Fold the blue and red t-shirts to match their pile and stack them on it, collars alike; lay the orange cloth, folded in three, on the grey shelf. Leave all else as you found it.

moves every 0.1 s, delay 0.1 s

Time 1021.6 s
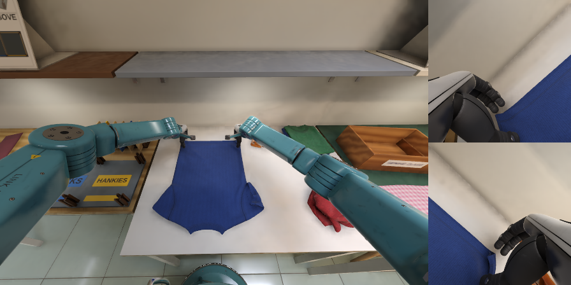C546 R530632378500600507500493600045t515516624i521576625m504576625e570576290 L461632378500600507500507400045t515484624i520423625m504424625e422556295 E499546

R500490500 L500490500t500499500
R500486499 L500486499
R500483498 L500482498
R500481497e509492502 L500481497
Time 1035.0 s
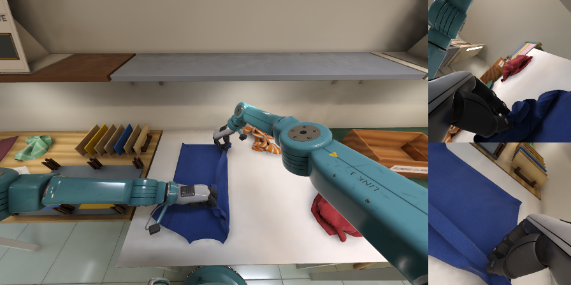C546 R510631363513599496404514525000t515538626i521550626m505549624e546559297 L496626294547588508414548484000t515462625i522447626m503450627e389566274 E499546

R500507499 L494519500
R500505499 L496514500
L498508500
R500501500
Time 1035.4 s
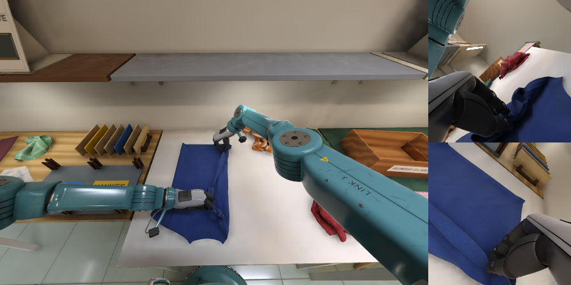C546 R510633362513599496404514525000t515538626i521550626m505549624e544561296 L494632294549587508414549485000t515462625i522447626m503450627e389569272 E499546

hold
hold
L500500500500500499500
hold
hold
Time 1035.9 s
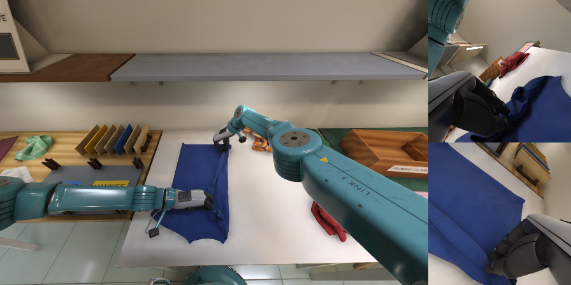C546 R510633362513599496404514526000t515538626i521550626m505549624e544561296 L494632294549587509415550485000t515462625i522447626m503450627e389569272 E499546

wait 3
L502500500500500501500
L504500500
L507501500500500501500
L508501499500500501500
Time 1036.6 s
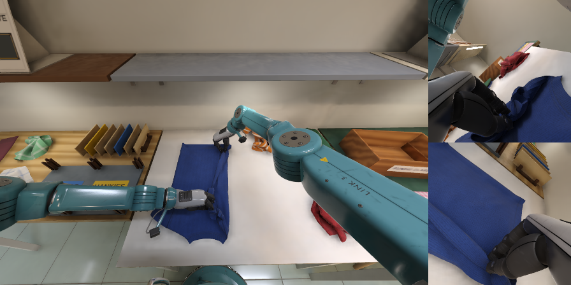C546 R510633362513599496404514526000t515538626i521550626m505549624e544561296 L495632294548587509414549485000t515462625i522447626m503450627e390570273 E499546

L509501499500500501500
L509500500500500501500
L507501500500500502500
L505501500
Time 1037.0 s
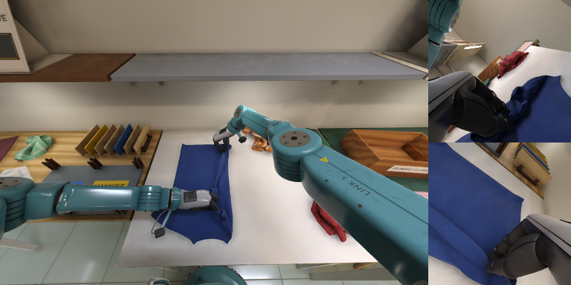C546 R510633362513599496404514526000t515538626i521550626m505549624e544561296 L499633294547588509413548485000t515462625i522447626m503450627e392572274 E499546

hold
hold
hold
R500502501501501502500t504533485i497481491m500494496e513498503
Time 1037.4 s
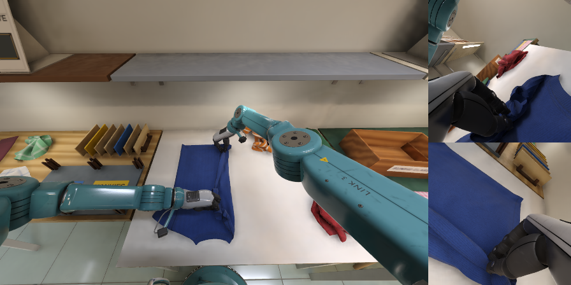C546 R510633362513599496404514526000t515538626i521550626m505549624e544561296 L500633294546588509413547485000t515462625i522447626m503451627e392572274 E499546

R499503500501502504500t502515493i499497497m499504499e524496505
R498502501501503504500t501494498i499513500m499512500
R496500502501504504500t500485499i500518500m500516501
R494499503502507505500t500482500i499519499m500517501
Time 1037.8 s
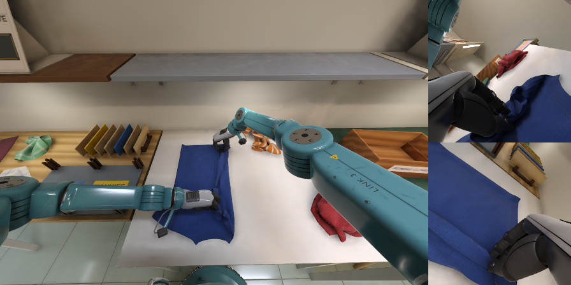C546 R509634363508600497405508530009t515535624i521560625m504559624e551560297 L499633294546588509413547485000t515462625i522447626m503451627e392572274 E499546

R494499504502509505500m500512501
R494500506502511505500t500496500i500504500m500506501
R492500507502513504500
R491500509501515502500
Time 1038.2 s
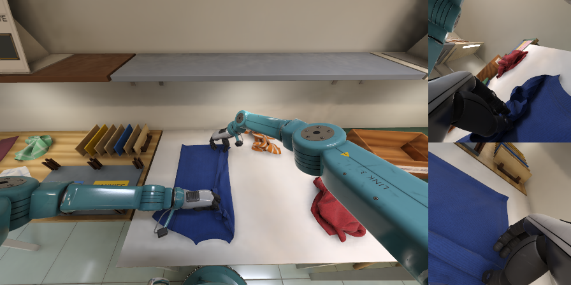C546 R505634365501600500411501545033t515523624i521571625m504571625e557559298 L500633294546588509413547485000t515462625i522447626m503451627e392572274 E499546

R491500511500516501500i500499500m500499500
R491501511500516500500
R492501511500516500500
R493501511501516500500
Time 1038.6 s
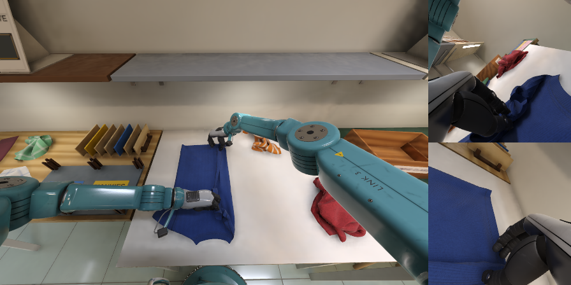C546 R502634370500600499424500565032t515523624i521570625m504570625e552558298 L499633294546588509413547485000t515462625i522447626m503451627e392572274 E499546

R494501511501516500500
R494501510500515500500
R495500509500514500500t499501500
R496498507500511500500t499502500e491502498
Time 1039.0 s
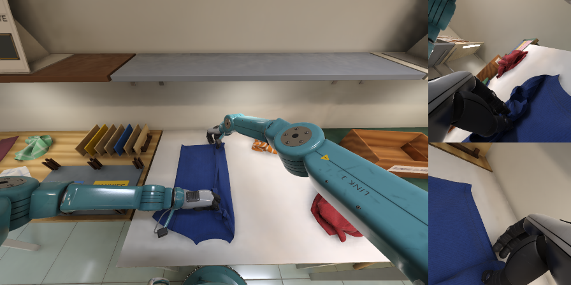C546 R499634374500600499441500580032t515523624i521570625m504570625e545559297 L500633294546588509413547485000t515462625i522447626m503451627e393572274 E499546

R497494505501508500500e499497501
R498488501501506499500e509486505
R500480498500505499500e516476507
R504475494500505500500t500499500e523469509
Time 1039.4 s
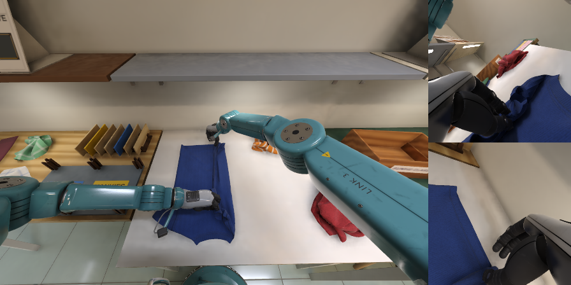C546 R499629375500600500449500586030t515525624i521570625m504570625e547554298 L499633294546588509413547485000t515462625i522447626m503451627e392572274 E499546

R507475493500505500500e525469507
R505483495
hold
hold
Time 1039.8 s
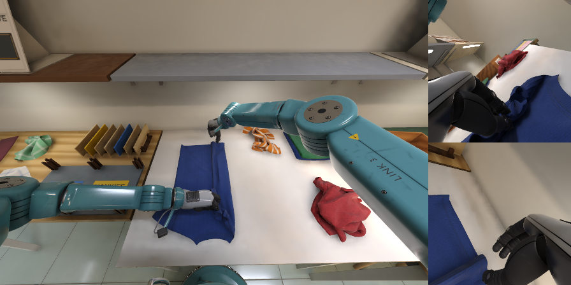C546 R500622373500600500453500588031t514523624i521570625m504570625e554545300 L500633294546588509413547485000t515462625i522447626m503451627e392572274 E499546

hold
R500500499
hold
R500500499500498501500
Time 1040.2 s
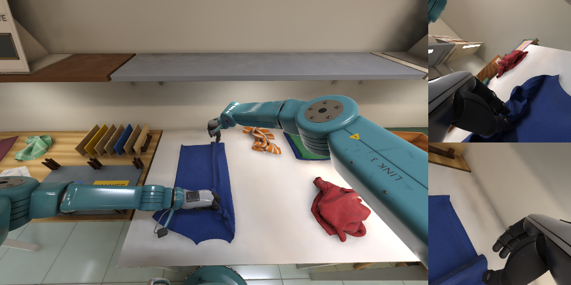C546 R500622373500600500453500588031t514523624i521570625m504570625e554545300 L500633294546588509413547485000t515462625i522447626m503451627e392572274 E499546

R499501498500495501500
R499501496500491500500
R499501495500487500500e510513499
R499503494500484500500
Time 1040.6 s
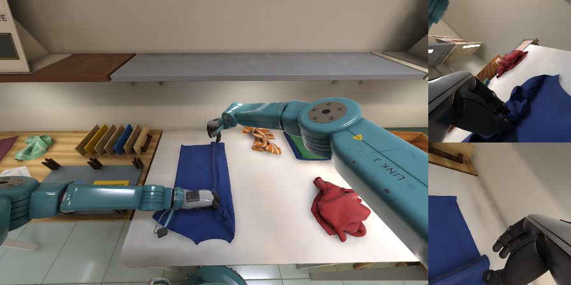C546 R500622371500600500442500581031t514523624i521570625m504570625e557548300 L500633294546588509413547485000t515462625i522447626m503451627e392572274 E499546

R500505494500484500500
R499505494500484500500
R498507493500484500500
R499511492500485500500
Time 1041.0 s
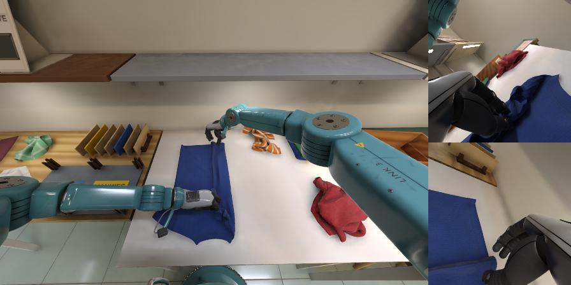C546 R499624368500600500424500565031t514523624i521570625m504570625e559554299 L499633294546588509413547485000t515462625i522447626m503451627e393572274 E499546

R499514492500486500500
R499516493500490500500
R499517494500495500500
R500516496500498500500
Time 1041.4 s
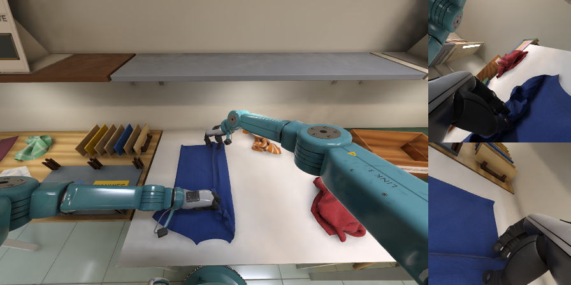C546 R499631365500600500415500553031t514523624i521570625m504570625e557561297 L500633294546588509413547485000t515462625i522447626m503451627e393572274 E499546

R500513497
R500507499
R500503500
hold
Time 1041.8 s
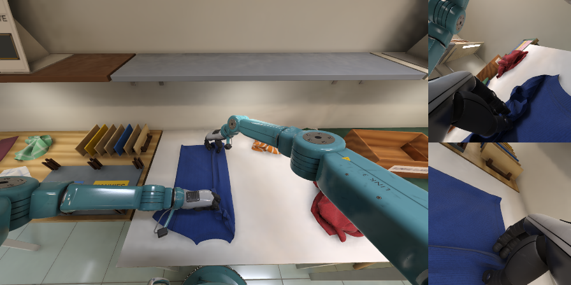C546 R499635365500600500415500553031t514523624i521570625m504570625e556563297 L500633294546588509413547485000t515462625i522447626m503451627e392572274 E499546

Rt501500500
hold
Rt501505500i500495500m500495500
hold
Rt500505500i500495500m500495500
Rt500505500i500495500m500494500
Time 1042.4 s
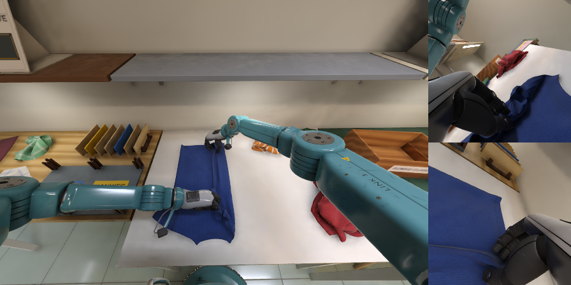C546 R499635365500600500415500553024t515527624i521566625m504566626e556563297 L499633294546588509413547485000t515462625i522447626m503451627e392572274 E499546

Rt500505500i500495500m500495500
Ri500495500m500494500
Rt500505500i500495500m500494500
Rt500505500i500495500m500494500
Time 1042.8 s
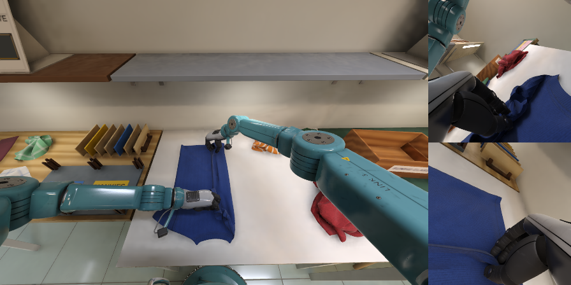C546 R499635365500600500415500553014t516531625i521561625m504560626e556563297 L499633294546588509413547485000t515462625i522447626m503451627e392572274 E499546

Rt499505500i500495500m500494500
Rt499506500i500494500m500494500
Rt500506500i500494500m500494500
Rt500507499i500494499m500494499
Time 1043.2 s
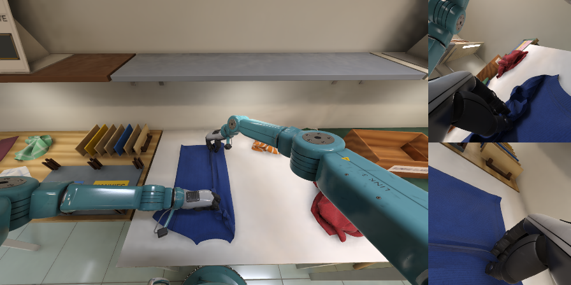C546 R499635365500600500415500553003t515535625i521555626m504553626e556563297 L499633294546588509413547485000t515462625i522447626m503451627e392572274 E499546

Rt500508499i500493498m500494499
Rt500510497i499494498m500496498
Rt502522492i498487495m501493496
Rt503533485i497480491m501489493
Rt504537483i498477489m501487493
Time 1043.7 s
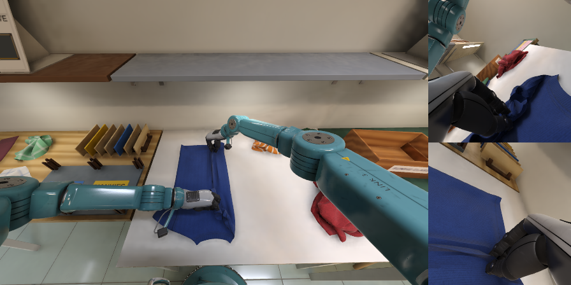C546 R499635365500600500415500553001t515536626i521553626m504551626e556563297 L499633294546588509413547485000t515462625i522447626m503451627e393572274 E499546

Rt504535483
hold
hold
hold
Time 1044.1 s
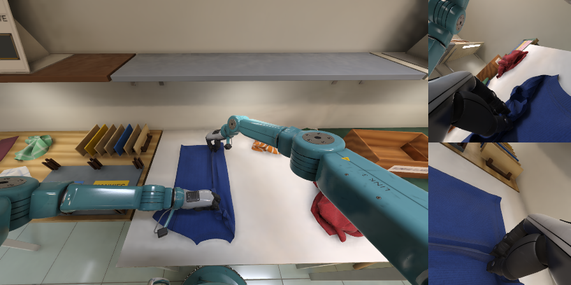C546 R499635365500600500415500553000t515539625i521551626m505550626e556563297 L499633294546588509413547485000t515462625i522447626m503451627e392572274 E499546

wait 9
R500498500 L501497500
R501495500 L501493500499500501500
R503493500 L503489500
R504492499 L505487500500500501500
R506490499 L506486500500500502500
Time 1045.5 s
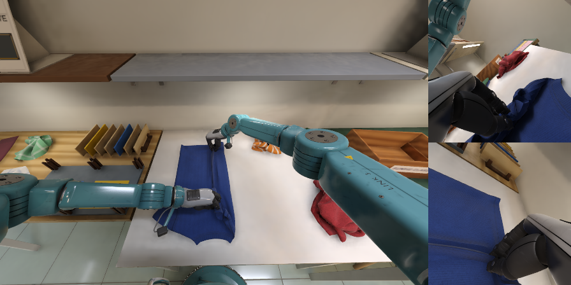C546 R500633365500600500415500553000t515539625i521551626m505550626e559561297 L500630294545589508413546484000t515462625i522447626m503451627e393570275 E499546

R508490500 L507486500
R511493500 L510489500499500502500
R513495500e513493502 L512492500499500502500
R514496500 L512494500500500502500
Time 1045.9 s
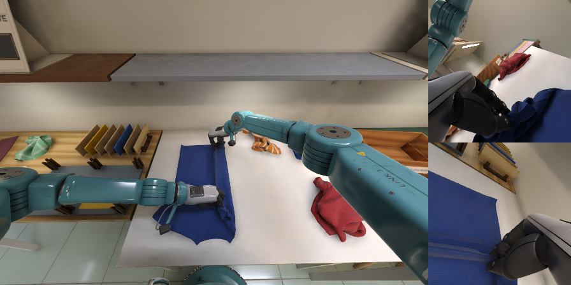C546 R504629364500600500415500553000t515539625i521551626m505550626e565558298 L504625294542590507411543484000t515462625i522447626m503451626e395568278 E499546

R515497500 L511496500
R512499499499500499500 L509500500
R509501499499500498500 L506504500
R505505500498500497500 L500509500500500499500
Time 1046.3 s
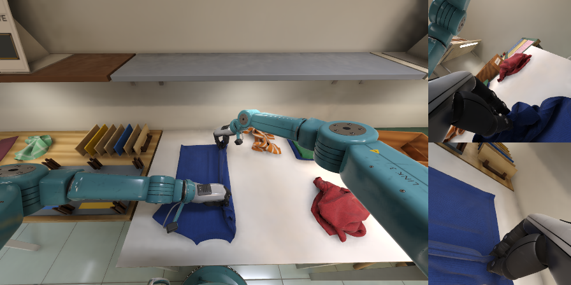C546 R509628364501600500415501553000t515539625i521551626m505550626e569557298 L508624294541591507411542484000t515462625i522447626m503451626e398570280 E499546

R501508500498500497500 L497513500501500498500
R498510500498500497500 L494515500501500497500
R497510500498500497500 L493514500500500497500
R497508500498500497500 L494511500500500497500
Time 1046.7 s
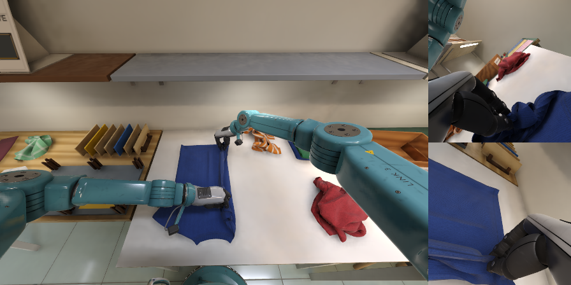C546 R510631364505600497415506553000t515539625i521551626m505550626e564559298 L507629294544589508412545484000t515462625i522447626m503451626e397573277 E499546

R498506500 L496507500
L498504500
hold
R500500500
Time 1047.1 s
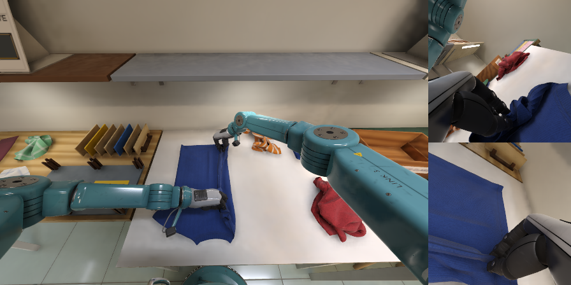C546 R509633364507600495415508553000t515539625i521551626m505550626e561560298 L505632294546588508413547484000t515462625i522447626m503451626e396574276 E499546

hold
L500499500
R501497501 L501495500
R502494500501499502500 L502490500500500502500
R504492500502498503500 L505484500499500504500
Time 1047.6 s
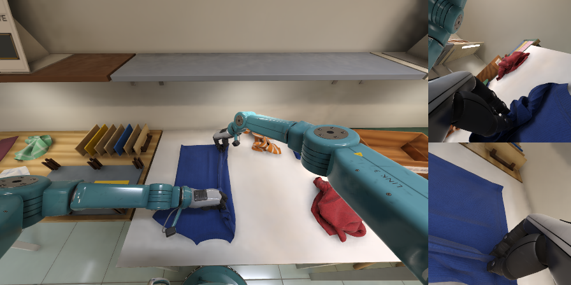C546 R509632364507600496415508553000t515539625i521551626m505550626e563559298 L506630294546589508413546484000t515462625i522447626m503451626e396573276 E499546

R507490500502498504500 L508480500499500506500
R509489500502498504500 L510479501499500508500
R510490499502498504500 L513480500498500509500e517478522
R511492499502498504500 L517484500498500510500
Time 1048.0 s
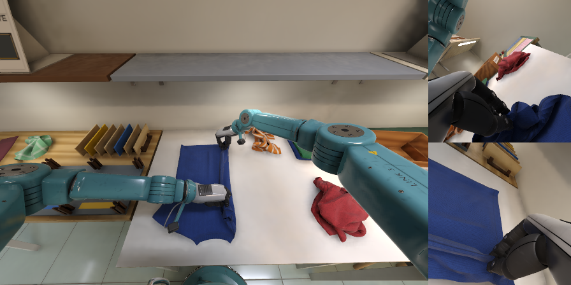C546 R512628364501600499413502550000t515539625i521551626m505550626e571558297 L509622294536593507409537484000t515462625i522447626m503451626e401566284 E499546

R513493500502498504500 L520487500498500511500
R514495500502498503500 L522491500498500511500
R514497500502498503500 L523494501498500511500
R515500500501497504500 L523497501498500511500
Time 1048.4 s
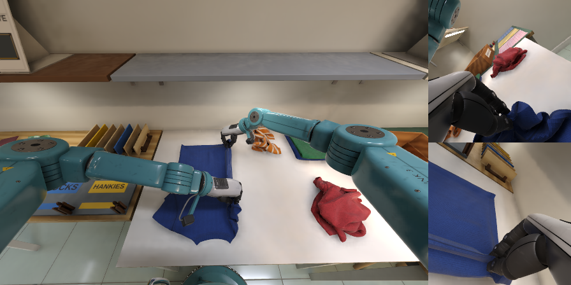C546 R518626364497600502412496547000t515539625i521551626m505550626e578558295 L517617294521598504404522483000t515462625i522447626m503452626e415558293 E499546

R516503500501497504500e511505496 L522500500498500510500
R513504500501498503500 L518502500499500508500
R508503500502498502500 L512503500499500505500
R503502500 L506501500e511495502
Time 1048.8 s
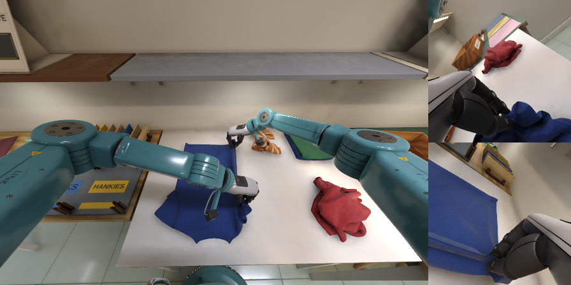C546 R523626364491600504411490544000t515539625i521551626m505550626e582560294 L525618294508600502402508482000t515462625i522447626m503452626e428554297 E499546

hold
R500500500
hold
hold
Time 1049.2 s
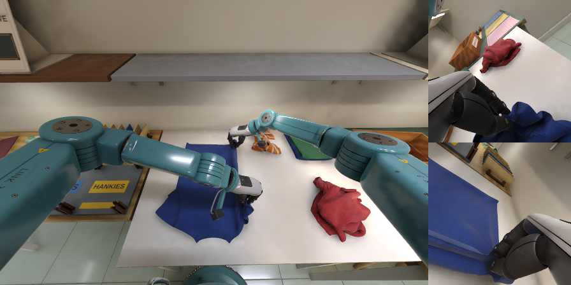C546 R524627364491599505410490543000t515539625i521551626m505550626e582561294 L526618294507600501402507482000t515462625i522447626m503452626e429553297 E499546

R499500500499500499500 L495501500501500497500
R497501499 L488501500501500495500
R495502499499500497500 L481501500501500492500
R494503500498500496500 L478501500502500490500
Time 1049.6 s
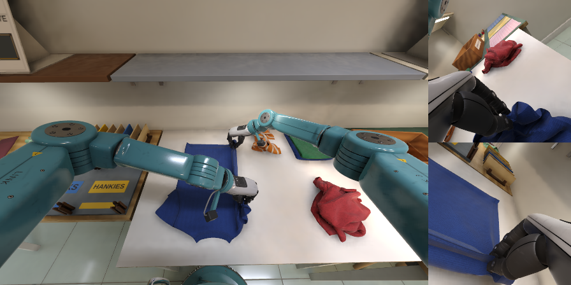C546 R523628364493600503410492543000t515539625i521551626m505550626e580560294 L521618294514599503403514482000t515462625i522447626m503452626e421556295 E499546

R493503501498500496500 L476504499502500489500
R493503500499501497500 L476506499502500489500
R494504500499502497500 L477508499502500490500
R494505500498501496500 L478510499502500491500
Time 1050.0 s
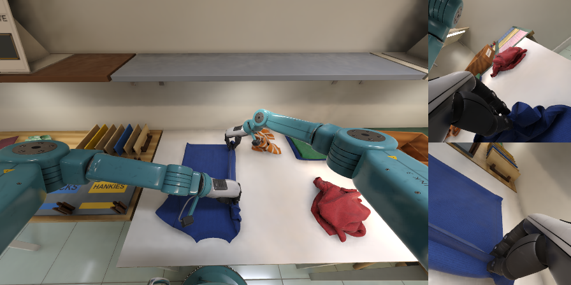C546 R520629364498600501411498545000t515539625i521551626m505550626e576560296 L512620294530595506406530483000t515461625i522447626m503452626e405564287 E499546

R495505500498501496500 L480513499501500491500
R496505500498502496500 L482515499501500491500
R496507500498501496500 L485518500501500492500
R497507500498501496500 L488519500501500493500
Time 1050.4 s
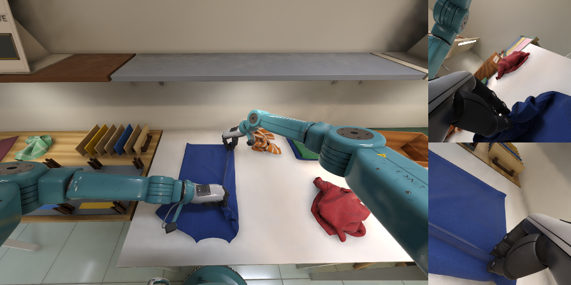C546 R518632364504600498411505546000t515539625i521551626m505550626e571560297 L505626294542591508411542484000t515461625i522447626m503452626e396569278 E499546

R498507500499500497500 L492517500501500495500
R499505500499500498500 L496512499
L498506500
L500502500500500500500
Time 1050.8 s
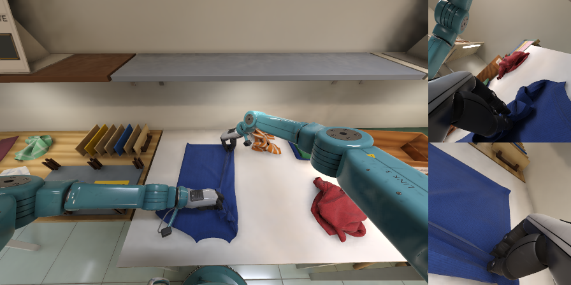C546 R518634364507600496412508547000t515539625i521551626m505550626e567560297 L502632294546588508413547484000t515461625i522447626m503452626e394573275 E499546

L500501500
hold
R499500500
Rt504531486i498481491m500490494 Lt503468485i498520490m502510494
R499501501t502515493i500495497m499501497 Lt501485493i499504497m501497498
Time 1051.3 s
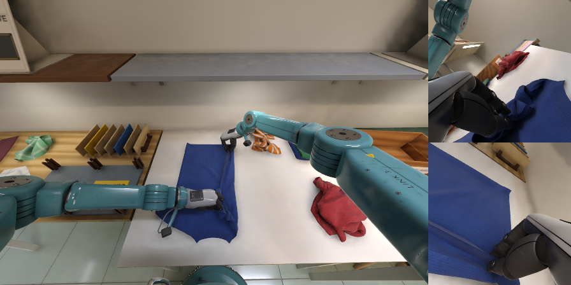C546 R518634364507600496412508547000t515539625i521551626m505550626e567560297 L502632294546588508413547484000t515461625i522447626m503452626e394573275 E499546

R498501501t500494499i500512501m498512500 Lt500508499i500488499m500486500
R496501501500500501500t500485500i499518500m499515500 Lt500518499i500483500m500478499
R495500502501500502500t500482500i499519499m499515500 L499500500t500522500i500482499m501480500
R495500501501500502500i500512499m500512500 Lt500516500
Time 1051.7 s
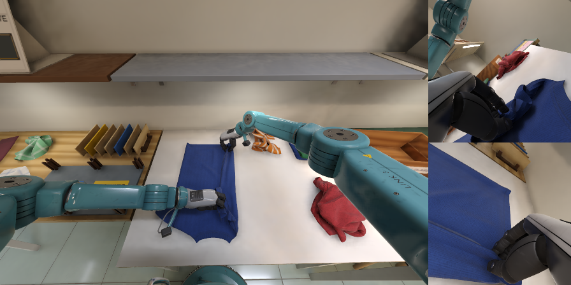C546 R516634364506600496412507547016t515532624i521563626m505562626e566561297 L502632294546588508413547484020t515470624i521435626m503436625e394573275 E499546

R494500501501500502500t500495500i500504500m499506500 L499499500t500506500i500495500
R493500501501500502500 L498499500t500500501i500499500m500499500
R493499502502500502500 L497499500t500499500i500501500
R493499502502501503500t500501500i500499500 L498499500
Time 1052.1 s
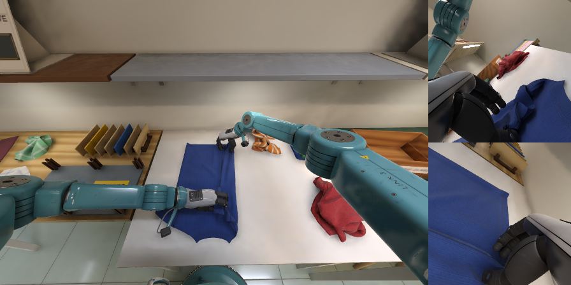C546 R514634365503600498412504547032t515523624i521571626m504570625e565562297 L502632294546588508413547484038t515480625i521427625m504427626e393572275 E499546

R494499502502502503500 L498498500
R494499502501503502500 L498497500
R494498502500503501500 L498496500
R495496501500503500500 L497494500
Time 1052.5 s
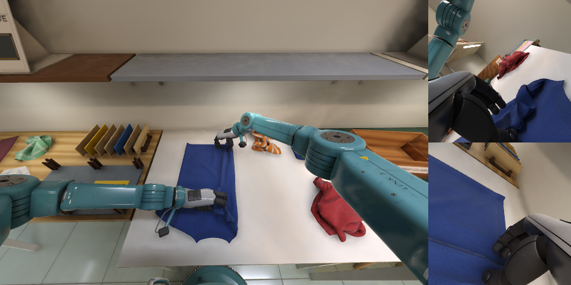C546 R511633366500600500413500550032t515523624i521570626m504570625e564562297 L501631294546588508413547484037t515479624i521427625m504427626e392571275 E499546

R497493501500505500500 L495490500
R498488501500506500500 L494486500
R499482499500508500500e513479504 L492481500
R500475497500510500500e518470505 L490476500
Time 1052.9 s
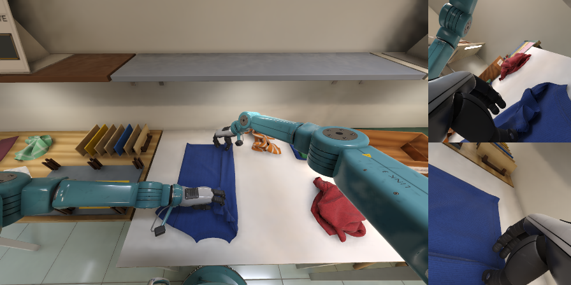C546 R509629366500600500417500556031t515524624i521570626m504570625e568557298 L498626294546588509413547484037t515479624i521427625m504427626e389566275 E499546

R501476495500509500500 L491478500
R501487497 L495489500
hold
hold
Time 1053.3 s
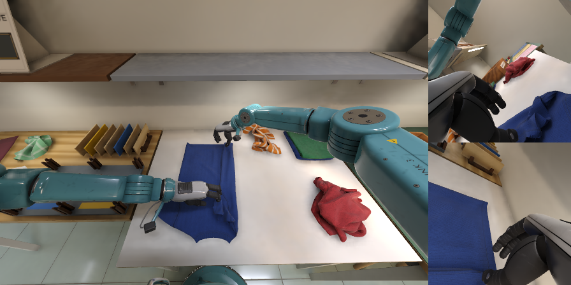C546 R510622365500600500423500564031t515524624i521570626m504570625e572549299 L495618294546588508413547484037t515479624i521427625m504427626e387561275 E499546

L502504500500501500500t500499500i500501500m500503500
L503508499500502501500t500496500i500504500m500504500
L504513498500503502500m500504500
L506516499500504503500t500498500i500501500m500501500
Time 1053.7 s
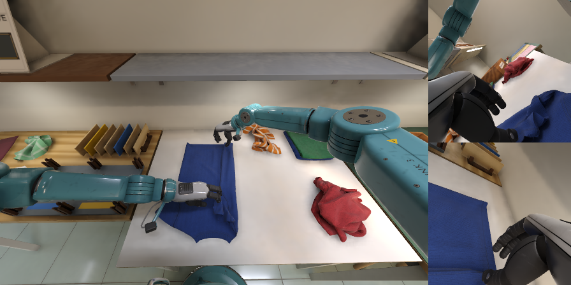C546 R510622365500600500423500564031t515524624i521570626m504570625e572549299 L496621293545589507412546486033t515478624i521429625m504430626e389561277 E499546

L507517499499504503500t500490498i500506499m500504499
L507517498499503502500t500499500i501500500m500501500
L507517498500502502500t500493499i500505499m500503499
L507516498500502502500t500503501i500498501m500499500
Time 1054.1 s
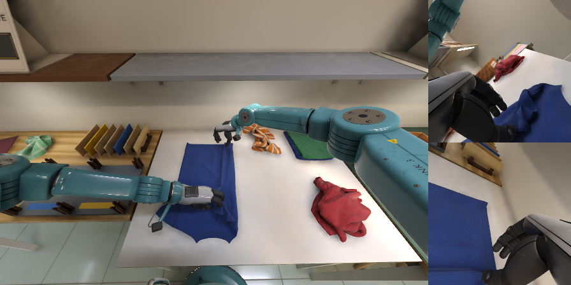C546 R510622365500600500423500564031t515524624i521570626m504570625e572549299 L499628292542590504410543490024t515472623i521433625m504433625e394563280 E499546

L506513499
L504509499500501501500
L502504499
hold
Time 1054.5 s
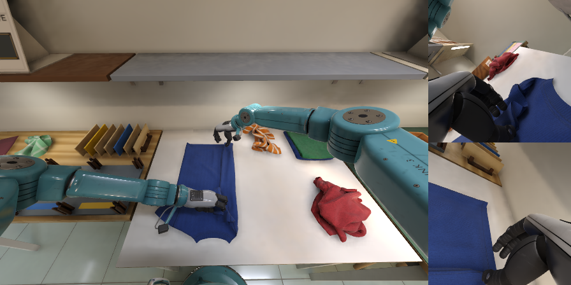C546 R510622365500600500423500564031t515524624i521570626m504570625e572549299 L501633292541591504409541492027t515474624i521432626m504432625e397565282 E499546

Lt500501500
hold
Lt500498500i500504500m500502500
Lt500496500i500506500m500504500
hold
Lt500496500i500506499m500504500
